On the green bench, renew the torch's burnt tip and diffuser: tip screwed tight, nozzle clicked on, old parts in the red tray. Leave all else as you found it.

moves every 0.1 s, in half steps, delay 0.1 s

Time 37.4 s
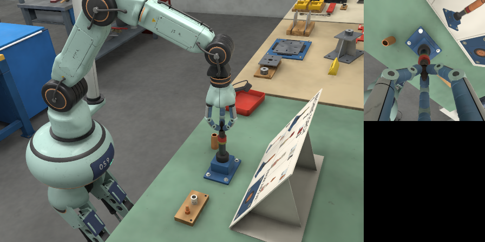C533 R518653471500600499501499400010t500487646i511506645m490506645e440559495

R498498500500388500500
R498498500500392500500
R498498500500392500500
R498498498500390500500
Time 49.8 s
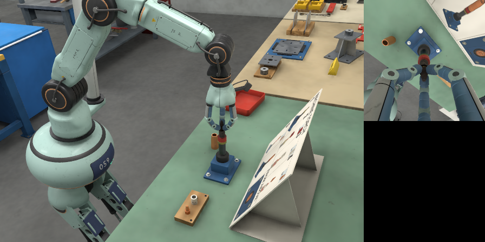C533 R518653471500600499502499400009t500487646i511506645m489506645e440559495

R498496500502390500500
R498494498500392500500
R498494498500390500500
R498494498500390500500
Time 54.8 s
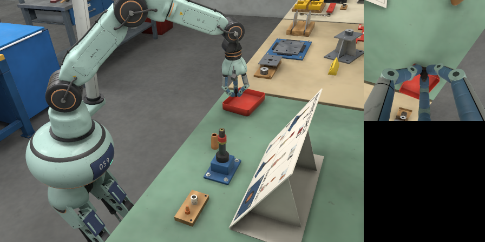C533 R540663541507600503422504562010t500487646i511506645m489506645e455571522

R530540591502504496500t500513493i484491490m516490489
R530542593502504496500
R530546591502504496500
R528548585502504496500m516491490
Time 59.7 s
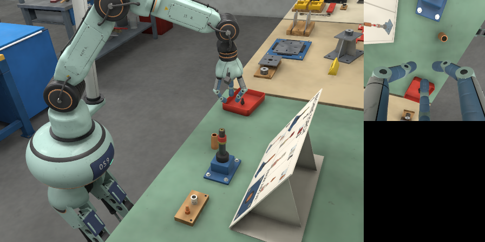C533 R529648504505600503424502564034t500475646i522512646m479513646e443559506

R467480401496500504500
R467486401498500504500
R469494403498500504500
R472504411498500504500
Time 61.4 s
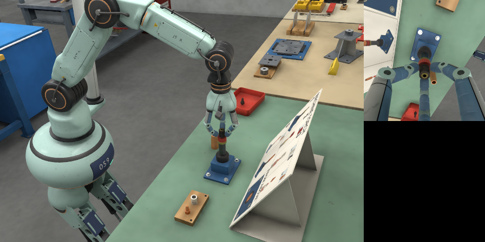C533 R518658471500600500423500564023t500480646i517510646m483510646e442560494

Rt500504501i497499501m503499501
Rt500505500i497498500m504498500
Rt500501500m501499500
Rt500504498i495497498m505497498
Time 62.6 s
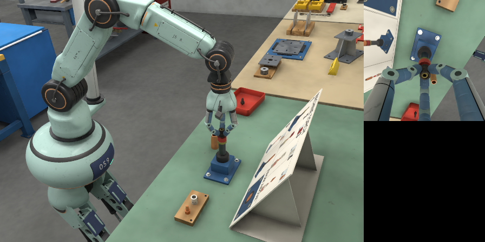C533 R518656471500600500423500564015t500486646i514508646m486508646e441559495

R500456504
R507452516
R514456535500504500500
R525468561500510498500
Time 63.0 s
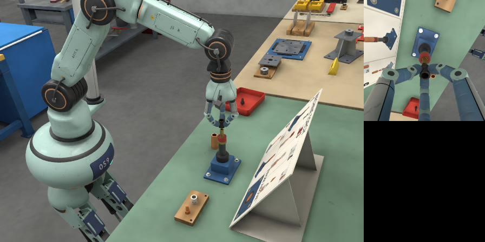C533 R519647473500600500424500565015t500486646i513508646m486508646e439557497

R536484586502516498500
R541498598502520498500
R541506602502522496500
R541514604504524494500
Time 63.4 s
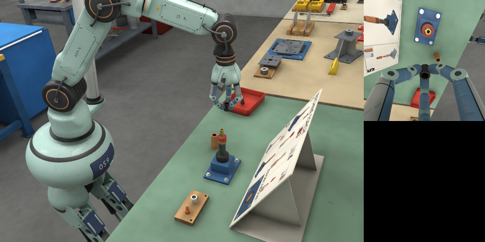C533 R526644492502600500433501574015t500486646i513508646m486508646e442559504

R541518604504526494500m510495495
R541522602504526496500
R541526602506528496500m509495496
R541528600506528494500
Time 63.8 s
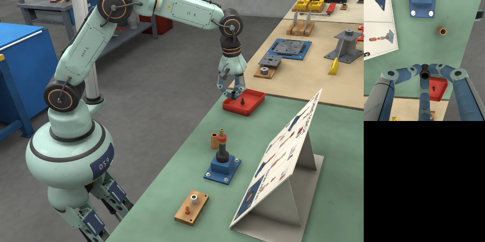C533 R535648516506600502449501586015t500486646i514508646m487509646e449563512

R541530600506528494500t500508497i491495496m510494495
R541532600506530494500t500508496i489494495m511493494
R541536598506530494500t500509496m512492493
R539538596506530494500
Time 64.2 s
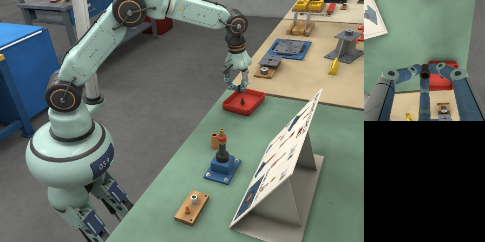C533 R544655538510599504469500595014t500486646i514508646m487508646e456571521

R539540598506530496500
R539544596508528496500
R539548594508526494500
R536552590506526494500
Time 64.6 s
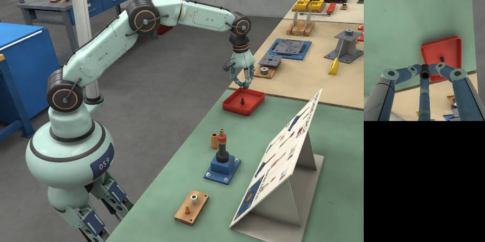C533 R552664559514599505491496599014t500486646i513508646m487508646e464584532

R534558584506524496500
R530564573506522496500
R523562555506520496500
R514550531506518496500
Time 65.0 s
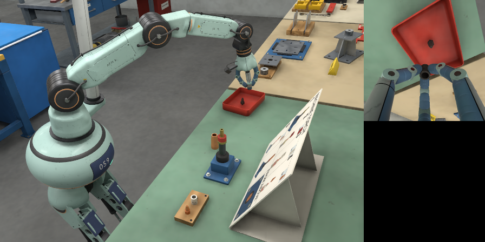C533 R559677577517598506509492599014t500486646i513508646m487508646e469600542

R506532510504512496500
R500516500504506498500t500507497i491495496m510494495
Rt500506497i492496496m508495496
R500500500
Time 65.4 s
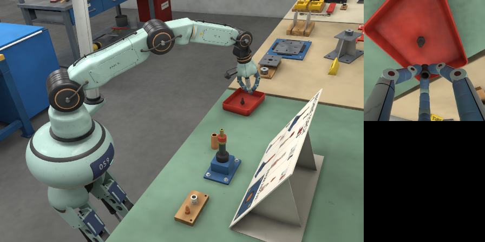C533 R560683579519598508516489598014t500486646i514508646m487508646e470602542

hold
R500502500
R500512500
R500526500
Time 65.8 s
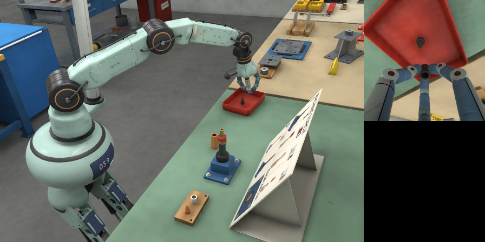C533 R560685580520598508516489598014t500486646i514508646m487508646e470602542

R500534500
R500538500
R502530500
R502520500
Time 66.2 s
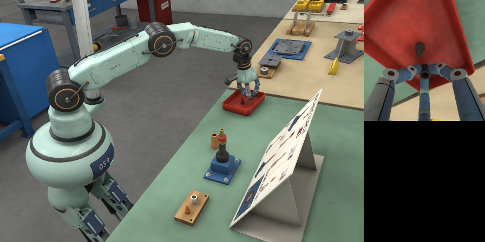C533 R560692580520598508516489598014t500486646i514508646m487508646e471606543

R500510498
hold
hold
hold
R500500502498498500500t500503499i496498498m504498498
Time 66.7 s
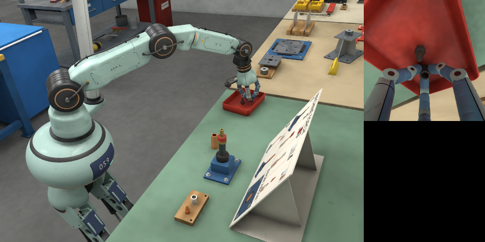C533 R560693579520598508516489598014t500486646i514508646m487508646e471606543

R500500502498496500500t500501500i499500500m501500500
R500500500t500498500i502501500m498501500
R500500498500496500500t500499500i501500500m499500500
R500496500t500498500i502501500m498501500
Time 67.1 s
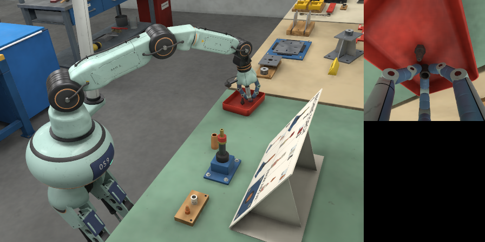C533 R560693580519598507514490598018t500485647i515509646m485509647e471607543

R500490500t500496500i503502500m497502500
R500476500t500492500i507504500m494503500
R496464498t500493500i505503500
R483456489t500495500
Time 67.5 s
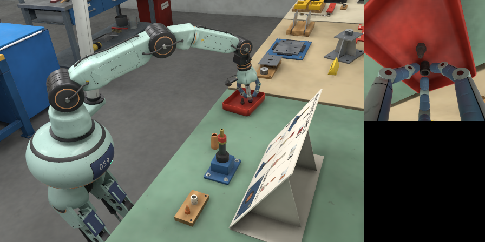C533 R560689579519598508513490599028t500478647i519512646m481511646e470604543

R467454476
R444460457498498500500
R429468441498498502500
R423476432498496504500
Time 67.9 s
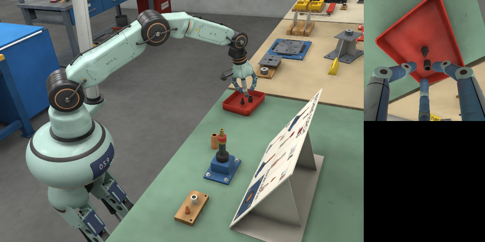C533 R551681572520598507512490599033t500475647i521513646m479512647e463584536

R422482428498496504500
R424484422498496504500
R426486419496496506500
R430488415496496506500
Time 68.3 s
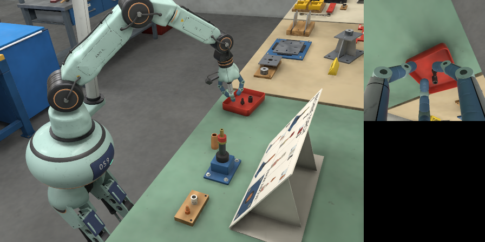C533 R535677556518598507509491599034t500475647i521513646m479512647e452568526

R434490413498494506500
R436492411498494506500
R440494409496494504500
R441496407496494504500
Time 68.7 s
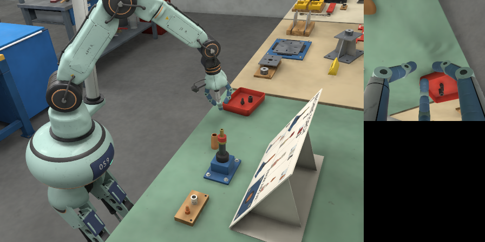C533 R520675536515599506505493600034t500475647i521513646m479512647e443558516

R445496407496494506500
R449496404496494506500
R451498400496494506500
R455500398496494506500
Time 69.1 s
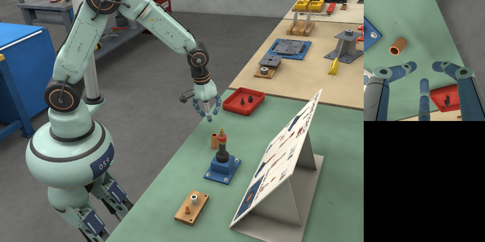C533 R508674515512599505501495600034t500475647i521513646m479512647e435553508

R459500400496496506500
R461502400496496504500
R465502398496494504500
R469502395496494504500
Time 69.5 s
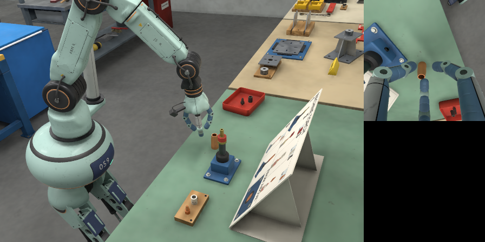C533 R500674493509600503497497600034t500475647i521513646m479512647e432552501

R473504395496494506500
R477506391496494506500
R479508393498496504500
R483510391498496504500
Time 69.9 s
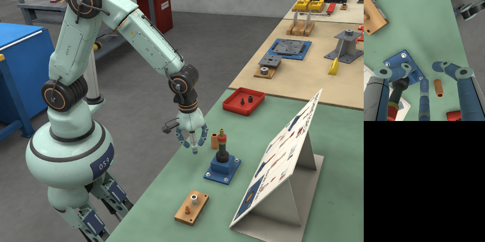C533 R494675469505600502492498600034t500475647i521513646m479512647e432554492

R487510391496494504500
R493514392
R495518396496496502500
R500522408496496504500
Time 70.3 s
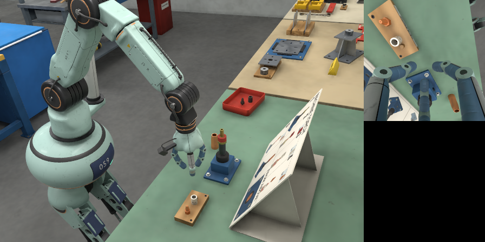C533 R492678446503600501489499599034t500475647i521513646m479512647e435560481

R502524426498496504500
R504524456498496502500
R503522480
R502514496
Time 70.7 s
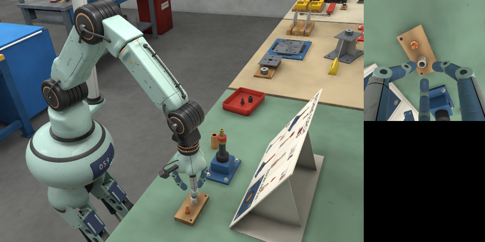C533 R492683432500600501486499599034t500475647i521513646m479512647e439566474

hold
hold
hold
R500506498
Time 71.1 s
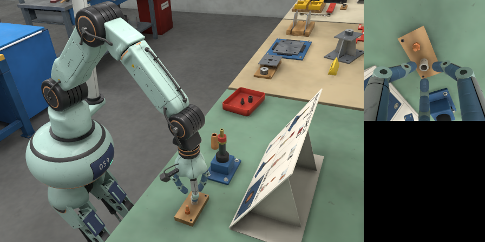C533 R492684432500600500486500599034t500475647i521513646m479512647e439566474

R500514498
R502520498
R502522500
R500520500
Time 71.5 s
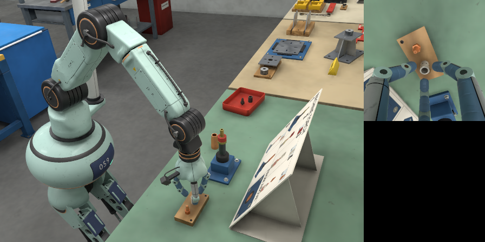C533 R492688431500600500486500599034t500475647i521513646m479512647e441568473

R498516500
R500510500
hold
hold
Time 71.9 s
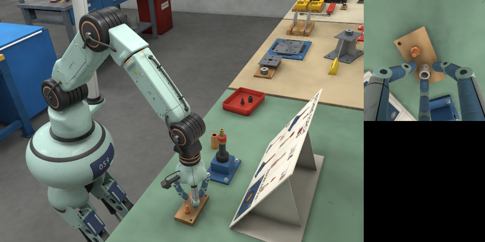C533 R492690432500600500486500599034t500475647i521513646m479512647e442569472

Rt500506500i496497500m505497500
Rt500503500i499499500m502499500
Rt500505498i494496498m506496498
Rt500505500i496498500m504497500
hold
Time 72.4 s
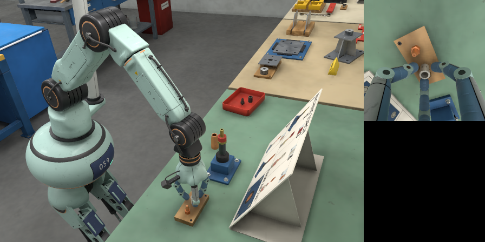C533 R492690432500600500486500599024t500480646i517510646m483510646e442569472

Rt500503501i498499501m503499501
Rt500503500i497498500m504498500
Rt500502499i498499499m503499499
Rt500505498i494496497m507497497
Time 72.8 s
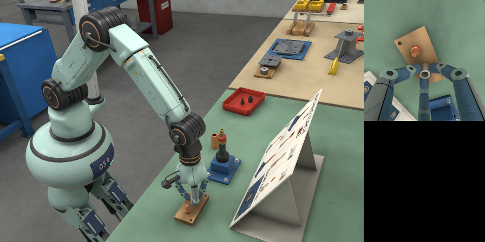C533 R492690432501600500486500599017t500484647i515509647m485508647e442569472

Rt500506497i493496496m508496495
Rt500506497i492496496
hold
hold
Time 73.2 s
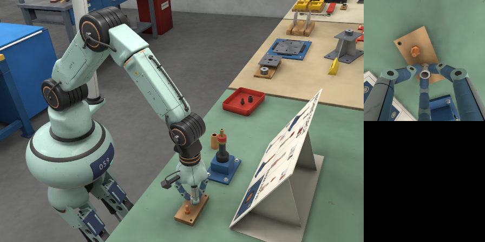C533 R492690432500600500486500599015t500485646i514508646m486507646e442569472

R500490500
R500480500
R504466506
R509454514500502500500
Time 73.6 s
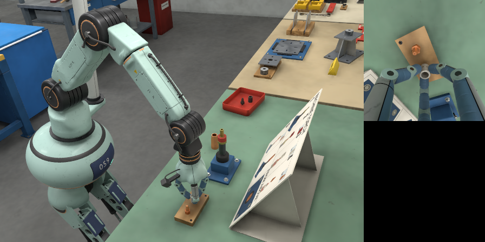C533 R492687432501600500486500599015t500486646i514509646m486508646e440567474

R522440531
R532430547500502502500
R539428558500504502500
R543428564500504500500i493495496m508496496
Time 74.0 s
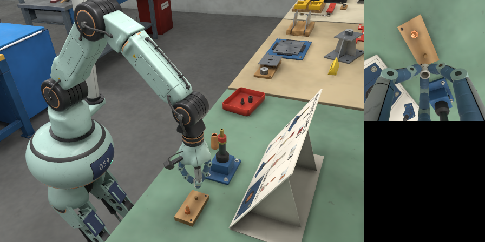C533 R497673440500600499488501599015t500486646i514509646m486508646e438561482

R545430566500504500500t500507497i491494495m509495495
R547432566i490493495m510494495
R547434568502504500500t500508496m511494494
R547438570
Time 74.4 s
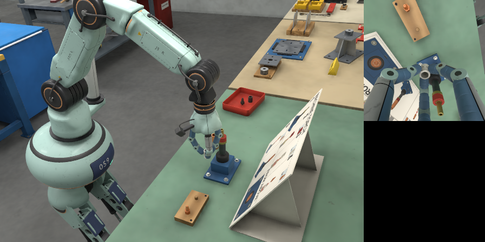C533 R507658454500600499490501600015t500485646i514508646m486507646e437557490

R543448564502502500500
R541458558500504500500i490494494
R532478545
R521496529502502500500t500505498i494496497m507497497
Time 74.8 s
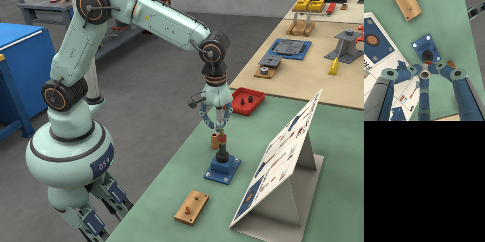C533 R516647468500600499493501600014t500486646i513508646m487507646e438557495

R511510516502502500500
R504514504
R500510500
hold
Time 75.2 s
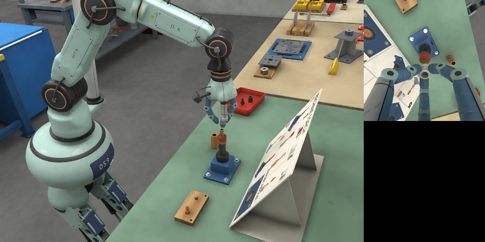C533 R518649471500600499494501600015t500485646i514508646m486507646e440558495

hold
hold
R500502498
R498506498
R498506498
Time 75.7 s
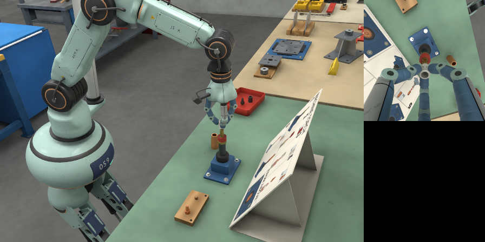C533 R518650471500600500494500600015t500485646i514508646m486507646e440558495

R500506500
R500506500500510500500
R500504500500524500500
R500502500500534500500
